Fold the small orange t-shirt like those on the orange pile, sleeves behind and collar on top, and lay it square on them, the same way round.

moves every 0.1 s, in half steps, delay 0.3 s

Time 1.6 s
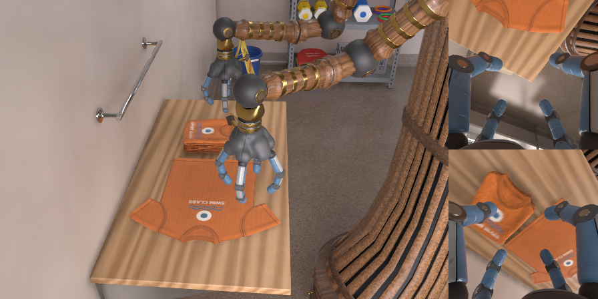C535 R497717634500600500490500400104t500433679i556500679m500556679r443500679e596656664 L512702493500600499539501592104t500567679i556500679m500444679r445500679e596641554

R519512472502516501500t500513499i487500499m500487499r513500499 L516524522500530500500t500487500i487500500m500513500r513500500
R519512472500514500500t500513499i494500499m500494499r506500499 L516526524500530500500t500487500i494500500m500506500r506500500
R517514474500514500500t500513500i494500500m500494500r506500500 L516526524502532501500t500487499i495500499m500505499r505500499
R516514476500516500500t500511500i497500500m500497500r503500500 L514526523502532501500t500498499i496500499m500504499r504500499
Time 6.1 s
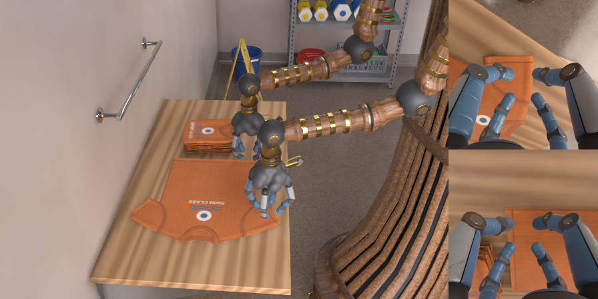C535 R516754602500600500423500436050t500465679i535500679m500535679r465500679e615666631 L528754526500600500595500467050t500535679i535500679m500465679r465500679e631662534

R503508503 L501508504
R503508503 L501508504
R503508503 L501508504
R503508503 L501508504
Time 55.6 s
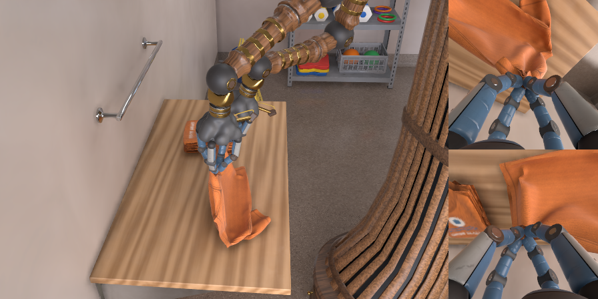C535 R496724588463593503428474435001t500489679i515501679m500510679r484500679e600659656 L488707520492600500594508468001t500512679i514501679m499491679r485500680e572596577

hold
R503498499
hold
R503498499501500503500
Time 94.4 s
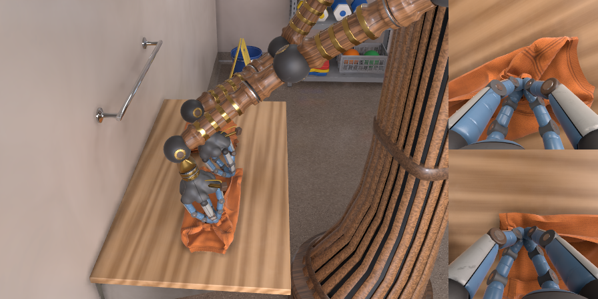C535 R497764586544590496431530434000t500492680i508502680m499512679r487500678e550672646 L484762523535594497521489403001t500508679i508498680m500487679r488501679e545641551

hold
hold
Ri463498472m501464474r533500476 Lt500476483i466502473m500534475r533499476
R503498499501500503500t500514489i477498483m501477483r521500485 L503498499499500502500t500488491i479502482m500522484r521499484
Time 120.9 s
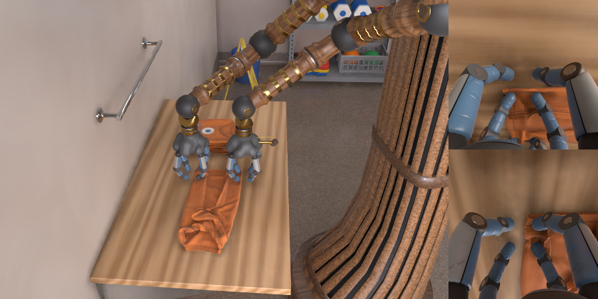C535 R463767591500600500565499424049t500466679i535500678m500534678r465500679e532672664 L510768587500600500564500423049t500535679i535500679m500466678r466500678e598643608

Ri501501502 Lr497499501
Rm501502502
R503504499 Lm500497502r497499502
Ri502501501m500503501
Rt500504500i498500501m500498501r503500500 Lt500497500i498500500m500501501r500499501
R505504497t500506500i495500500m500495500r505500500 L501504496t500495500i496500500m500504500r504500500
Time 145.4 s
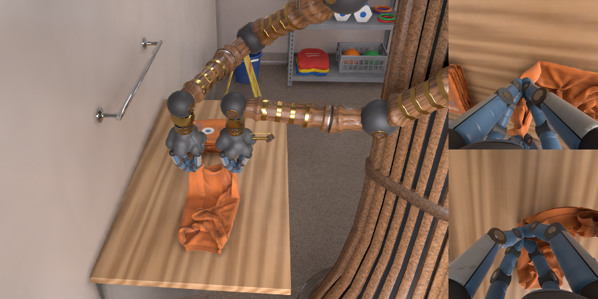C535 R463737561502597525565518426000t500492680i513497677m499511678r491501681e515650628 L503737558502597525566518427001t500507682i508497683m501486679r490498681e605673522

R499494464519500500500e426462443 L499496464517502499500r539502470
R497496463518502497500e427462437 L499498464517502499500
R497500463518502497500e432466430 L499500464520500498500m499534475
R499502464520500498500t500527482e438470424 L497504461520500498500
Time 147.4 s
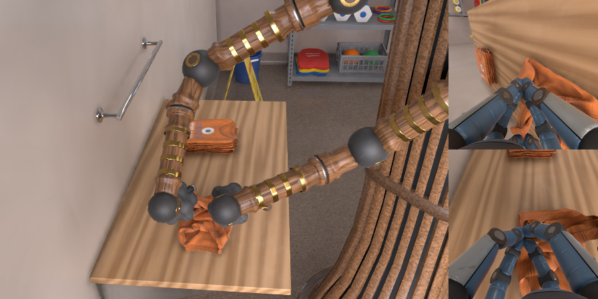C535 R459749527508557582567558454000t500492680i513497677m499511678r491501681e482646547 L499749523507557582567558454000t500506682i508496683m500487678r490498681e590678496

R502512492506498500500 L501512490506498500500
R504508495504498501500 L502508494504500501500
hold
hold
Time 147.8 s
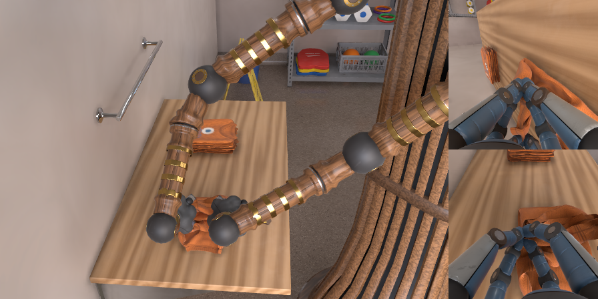C535 R458753524508551586568560458000t500492680i513497677m499511678r491501681e486650537 L499753520507550586568561458000t500506682i508496683m500487678r490498681e586677490

R502498501
L504498499
hold
hold
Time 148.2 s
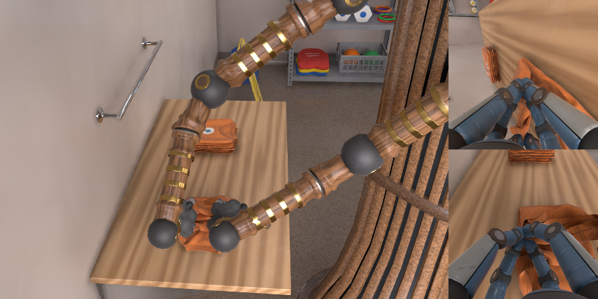C535 R459754524507550586568561459000t500492680i513497677m499511678r491501681e487651536 L499754520508550586567562459000t500506682i508496683m500487678r490498681e585677489

hold
L504498499
hold
hold
R503496499502500501500
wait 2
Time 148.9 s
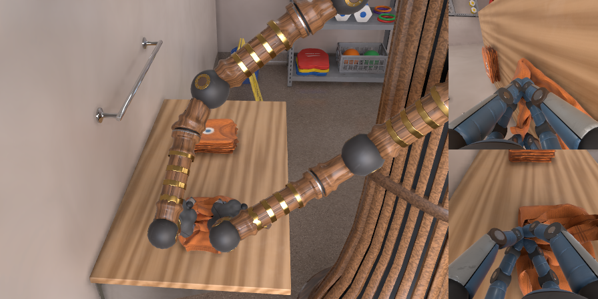C535 R458754524507550586568561459000t500492680i513497677m499511678r491501681e487651536 L499754520507550586567561458000t500506682i508496683m500487678r490498681e586677489

R504498501
hold
hold
hold
hold
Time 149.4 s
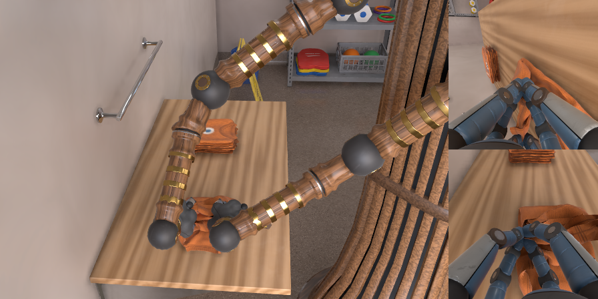C535 R459754524507550586568561459000t500492680i513497677m499511678r491501681e487651535 L499754520507550586567561458000t500506682i508496683m500487678r490498681e586677489

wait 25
R501498496 L503498497
R500498492 L502498492
R500500487 L504498487502500501500
R499500483502500501500 L503500482
R497500482 L504502480503500499500
R497500482 L502500482
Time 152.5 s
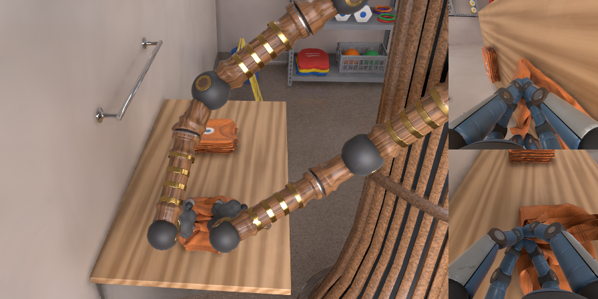C535 R458754522507550586568561459000t500492680i513497677m499511678r491501681e488652533 L499754519507550586567562459000t500506682i508496683m500487678r490498681e585677488

R497500482502500501500 L502500480
R498500480 L503500482502500501500
R497500482 L504500480
R497500482 L502500480
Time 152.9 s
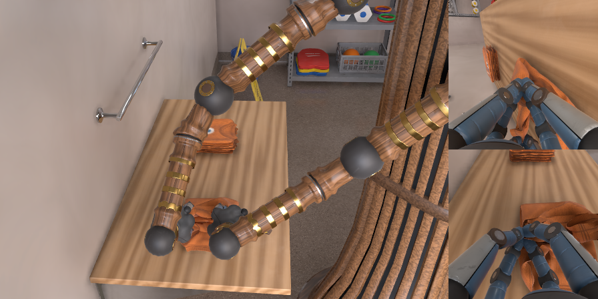C535 R457755518508548587568562460000t500492680i513497677m499511678r491501681e491653526 L499755514508549587567562459000t500506682i508496683m500487678r490498681e584677485

R497500482502498501500 L502500482
R497498482 L501500484502500501500
R500498485 L504500487
R500498492 L503498490
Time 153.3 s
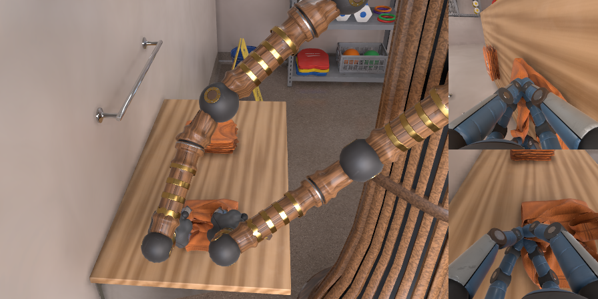C535 R455756514508548588568562460000t500492680i513497677m499511678r491501681e495655519 L499755510508548587567562460000t500506682i508496683m500487678r490498681e582677481

L504498495
hold
hold
hold
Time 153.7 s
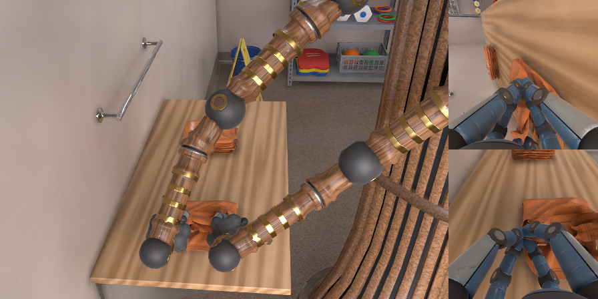C535 R454756512507547588568562461000t500492680i513497677m499511678r491501681e498655514 L499756508508547588567563461000t500506682i508496683m500487678r490498681e582676480

hold
hold
R506494500
hold
R506496502
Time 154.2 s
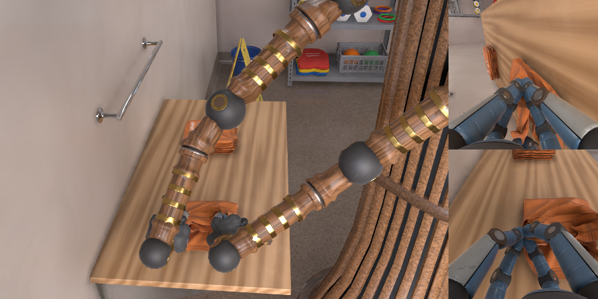C535 R454756512507547588568562461000t500492680i513497677m499511678r491501681e498655515 L499756508508547588567563461000t500506682i508496683m500487678r490498681e582677480

R506496502502502501500
hold
R506496502500500500500
hold
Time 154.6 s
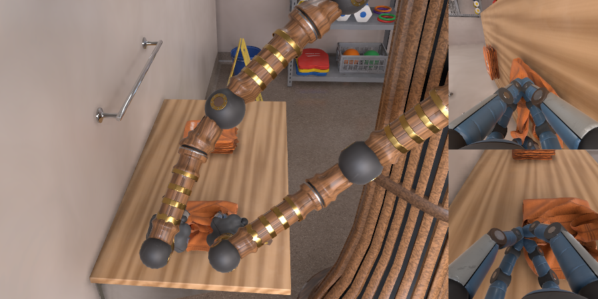C535 R455756512508547588567563461000t500492680i513497677m499511678r491501681e498655514 L499756508508547588567563461000t500506682i508496683m500487678r490498681e582677480

R504496501
hold
hold
hold
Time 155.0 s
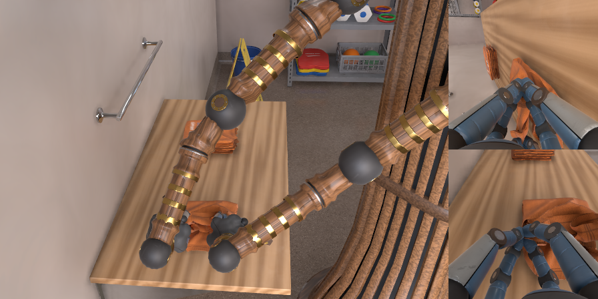C535 R455756512508547588568562461000t500492680i513497677m499511678r491501681e498655514 L499756508508547588567563461000t500506682i508496683m500487678r490498681e582677480

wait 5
Rt500526482i470503478m501468477r536499473 Lt500470481i458504471m500532477r537502472
Rt500510492i483503487m501482486r521499483 Lt500484490i475504483m500519486r522502482
R504496501498500499500t500490497i506503497m501506497r494499494 Lt500507496i505504494m500495497r495502494
Rt500476499i521503501m501522501r483499497 L503496499498500499500t500524498i525503496m500480501r478502500
R504494499497500501500t500476501i524504503m501525503r475500501 Lt500524499i526503498m501477503r476501501
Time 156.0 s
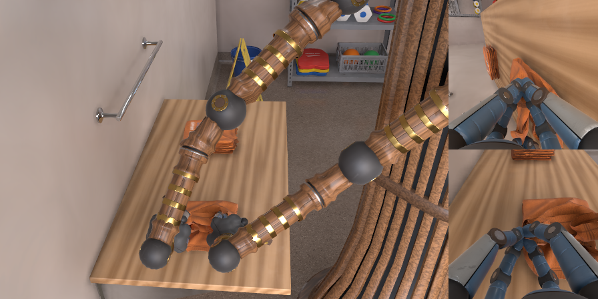C535 R455756512508547588568562461001t500491680i513497677m499511677r491501681e498655514 L499756508508547588567563461001t500507682i508497683m500487678r490498681e582677480

R505494497497500501500t500484501i518502504m501520503r478500503 L503496499497500501500t500518500i521501500m501483503r480501501
R504494499497500501500i507500502m500508502r488500502 L503498497497500501500t500508499r491500500
R504496499i501500500m500501500 L505498497497500501500m500499500r497500500
R502496501498500499500i499500500m500499500r499500500 L505498497497500501500
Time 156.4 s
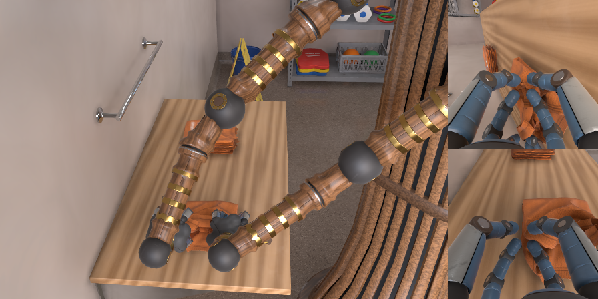C535 R455756511507548587568562460048t500467679i534500678m500534678r469500678e496655516 L499756508508548587567562460045t500531680i531500679m500467679r468500679e582677480

R504496499496500499500
R504496499 L503496499498500499500
R503496499497500501500 L503496499496500499500
R503496499497500501500
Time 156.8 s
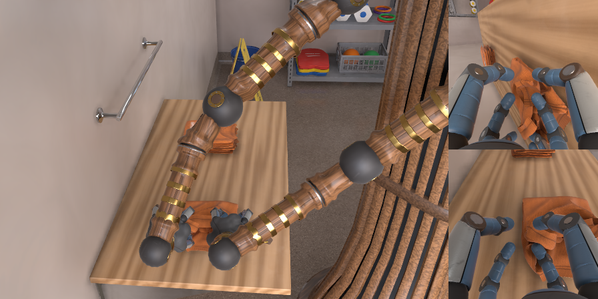C535 R455756511507550586568561459051t500465679i535500679m500535679r465500679e495654518 L499756507507550586567562459050t500535679i534500678m500465679r465500679e583677481

R504494499497500501500 L504498499497500501500
R504496499
R502496501498500499500 L504498499497500501500
R504496499 L503498497
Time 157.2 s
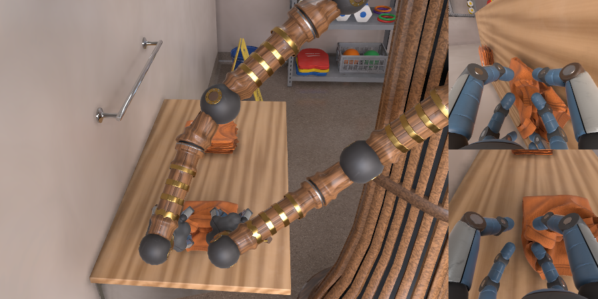C535 R455756511507552585568561458051t500465679i535500679m500535679r465500679e494653520 L499755507508551585567560457050t500535679i534500678m500465679r465500679e583677482

R504496499
hold
hold
R504496501499500502500
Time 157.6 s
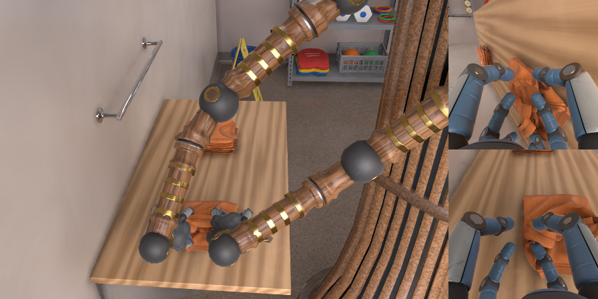C535 R454755510507552585568560457050t500465679i535500679m500535679r465500679e493653520 L499756507507553585567560457050t500535679i534500678m500465679r465500679e584678482

hold
hold
R504492501496502501500e494490500 L504494499498500499500t500503500i503500500m500497500r498500500e492492504
R503486503493502502500 L505490497494500500500t500508500i509500500m500492500r492500500
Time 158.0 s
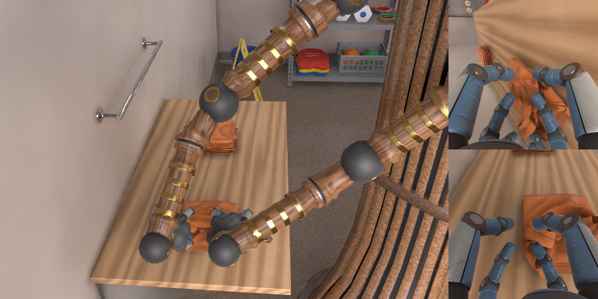C535 R455755510507553585567560457050t500465679i535500679m500535679r465500679e493653521 L499756506507553585567560457050t500535679i534500678m500465679r465500679e584678482

R500480506491502501500 L505486497491500501500t500513500i514500500m500487500r487500500
R500476506489502503500 L505484497491500501500t500516500i516500501m500483500r483500500
R500472508486502504500 L504482495489500501500t500517500i517500501m500482500r482500500
R499468510482504503500 L504478495487500500500t500517500i518500500m500482500r482500500
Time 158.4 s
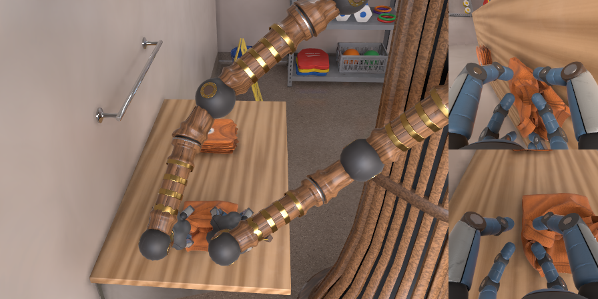C535 R454753511507556582566559454050t500465679i535500679m500535679r465500679e489649526 L499754506507556583567559454065t500543679i542500678m500458679r458500679e585678485

R500466513480504504500 L504476495485500502500t500517500i518500500m500482500r482500500
R500462515479504506500 L504474495482500503500t500517500i518500500m500482500r482500500
R503462518475506505500 L503474497482500503500t500514500i516500500m500484500r484500500
R502464521474506504500 L505474497480500502500
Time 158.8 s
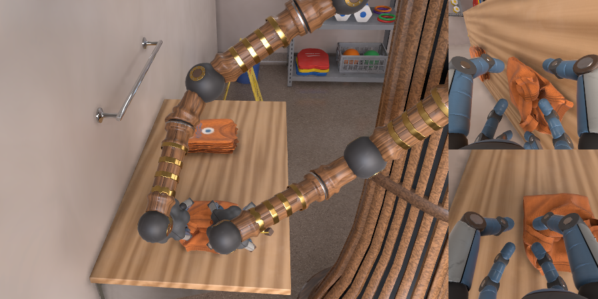C535 R454748513506567574564555446050t500465679i535500679m500535679r465500679e481643542 L499750504506564577567554449110t500565679i564500679m500436679r436500679e589679490

R503470524473506506500e488472591 L504478499479500502500
R502474526475508507500 L502482501479502502500
R506478529475510505500 L501486503481502500500
R506482533476512503500 L501490503483500501500
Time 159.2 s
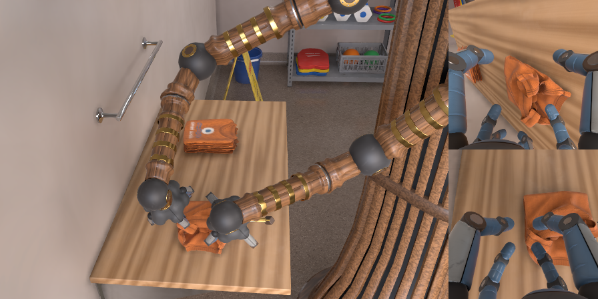C535 R454742516505579562560547435050t500465679i535500679m500535679r465500679e477636563 L499746503505574567566548442138t500579679i579500679m500421679r421500679e593681494

R507484538478512504500 L498490506482500503500
R508484540478510504500 L496488505482500503500
R509484545475510505500 L496488507483500501500
R510486547475510505500 L495490509483500501500
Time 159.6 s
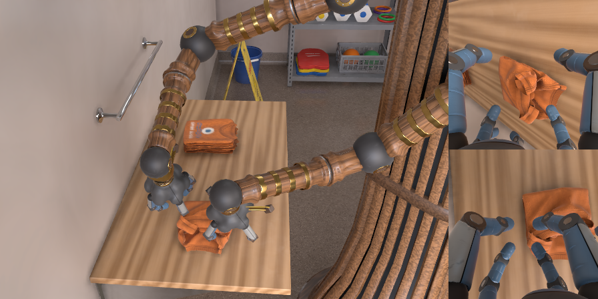C535 R454737523505590544552535422050t500465679i535500679m500535679r465500679e479634584 L498744504505584554565539435139t500579679i580500679m500420679r420500679e595681497

R512488550478512504500 L493490510482500503500
R514488550478512504500 L491490510482500503500
R514490550477510505500 L490492512482500503500e490486518
R514490548477510505500 L490494512482500503500
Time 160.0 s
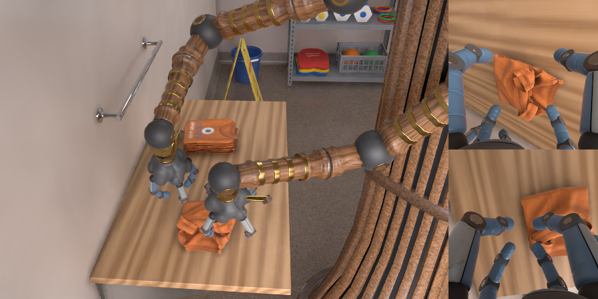C535 R456735531505596529546523414050t500465679i535500679m500535679r465500679e488633606 L497742505504590544565531431139t500579679i580500679m500420679r420500679e596681499

R515490547478510504500 L489492513482500503500
R513492546476510503500 L490494512483500501500
R513494544475510505500e573506569 L490496512483500501500
R514496542477512505500 L488496511480500502500
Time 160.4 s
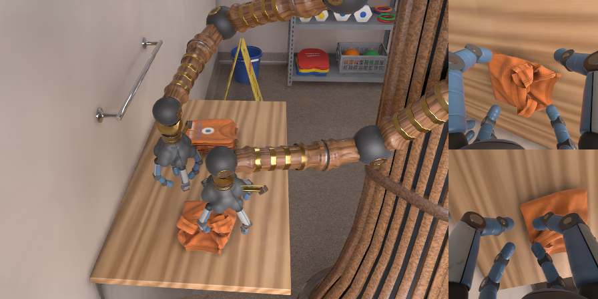C535 R458733543503600510537508407050t500465679i535500679m500535679r465500679e501634625 L494741508502595531565522427139t500579679i580500679m500420679r420500679e595679503

R515498538476514503500 L488496513480500504500
R518500535475514500500 L485498514478500504500
R527502534473516498500e577506547 L482502517476500503500
R533506534473516498500e574494546 L479506519476500503500
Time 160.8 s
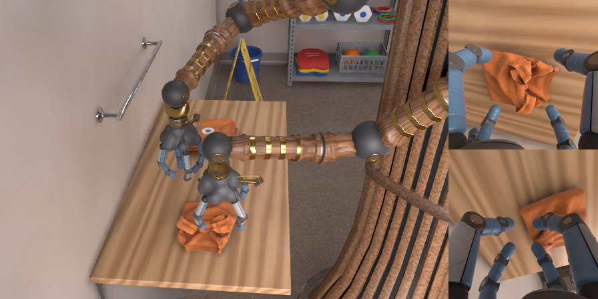C535 R460733550500600494530494405050t500465679i535500679m500535679r465500679e519636640 L491740509502598519564513425139t500579679i580500679m500420679r420500679e594677505

R538510533473516498500e550452549 L477508520476500503500
R543512530472518495500e517404547 L476510522476500503500
R544512526472518495500e499390537 L477514520475500505500
R541512521473516498500e496406526 L480516517475500505500
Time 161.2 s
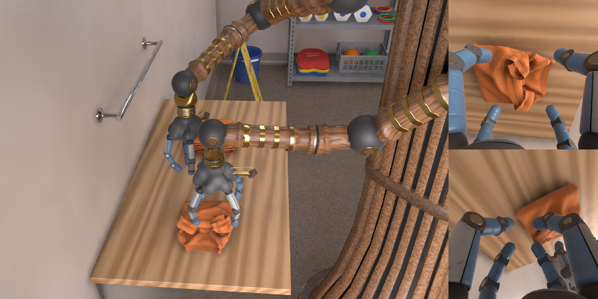C535 R466734557499597474519475405050t500465679i535500679m500535679r465500679e533633651 L486742513501600501564501423139t500579679i580500679m500420679r420500679e590672508

R538510514476516497500e499436516 L488516513480500504500
R533510508478514495500e501464509 L493518510484500503500
R529510503482510497500e503482505 L495522509489500503500
R525510501487508496500e505494504 L499526504
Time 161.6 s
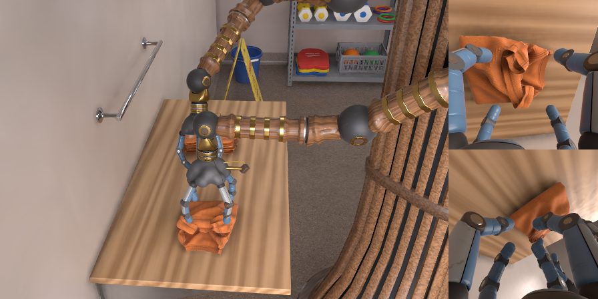C535 R475737562496589454504454411050t500465679i535500679m500535679r465500679e534613657 L480746516499598481564487425139t500579679i580500679m500420679r420500679e584666509

R521510498490506497500e504502501 L499526502497500501500
R518508497492504498500e506506502 L501524503
R515506498494504498500e506506502 L502522501499500502500
R513504500494504498500e506506502 L503520499499500502500
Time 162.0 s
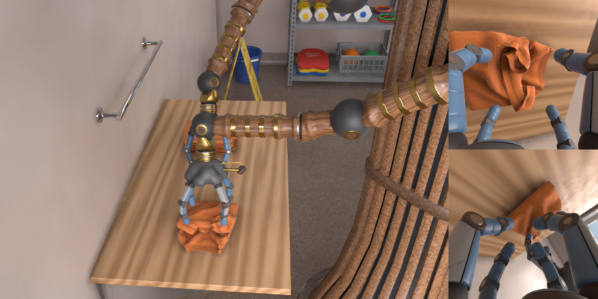C535 R480740562495583445496445417050t500465679i535500679m500535679r465500679e534609658 L479752517498597475565482426139t500579679i580500679m500420679r420500679e580662509

R513504500e504506501 L504514501
R509502499498502499500e504512499 L504510501
Re504512499
Re506506502
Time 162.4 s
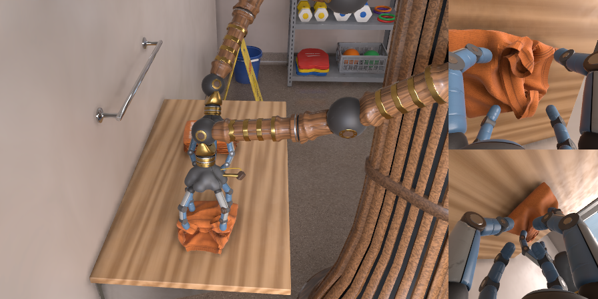C535 R482741562495581442494442419050t500465679i535500679m500535679r465500679e534609658 L478756518498597475565482426139t500579679i580500679m500420679r420500679e577661508

Re503510499 L504498499
Re503510499
Re504506501
hold
L504496499498500499500
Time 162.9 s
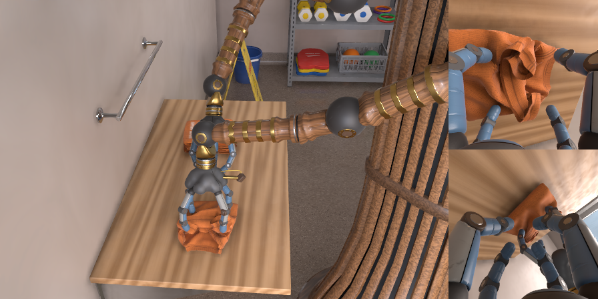C535 R482741562495581442493442419050t500465679i535500679m500535679r465500679e534609658 L478757518498597475565482426139t500579679i580500679m500420679r420500679e577660507

L505496497
L504496495
L503498490
L502498486
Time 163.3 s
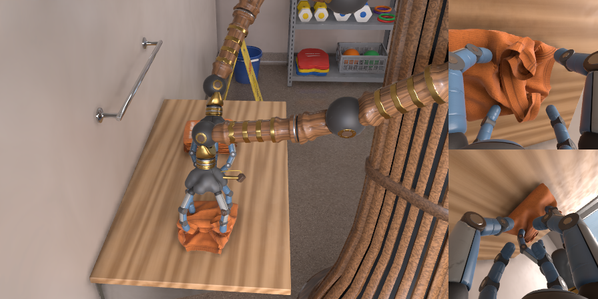C535 R482741562495581442493442419050t500465679i535500679m500535679r465500679e534609658 L478757518498597474565482426139t500579679i580500679m500420679r420500679e577660507

L503498482
L502496480
L502496480
L503498478
